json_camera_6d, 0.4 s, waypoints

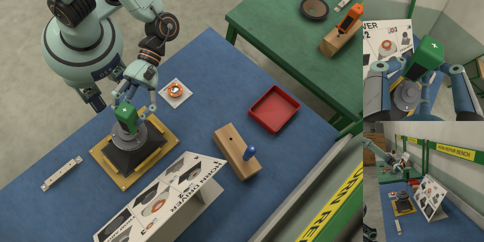R -147 -14 795, -38 92 -2, -91 -37 18, 34, tips 0 -38 146, 13 14 143, -12 13 142. Base. Camera 1909, 1 -39 -92
{"arm": {"position": [-0.147, -0.014, 0.795], "rotation": [-0.155, -0.087, -0.984, -0.912, -0.371, 0.177], "gripper": 0.034, "thumb": [0.000, -0.038, 0.146], "index": [0.013, 0.014, 0.143], "middle": [-0.012, 0.013, 0.142]}, "base": [0.000, 0.000, 0.000]}

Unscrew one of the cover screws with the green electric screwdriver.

{"arm": {"position": [-0.148, -0.011, 0.807], "rotation": [-0.155, -0.088, -0.984, -0.912, -0.370, 0.177], "gripper": 0.019, "thumb": [0.000, -0.013, 0.138], "index": [0.002, -0.005, 0.134], "middle": [-0.002, -0.001, 0.134]}, "base": [0.000, 0.000, 0.000]}
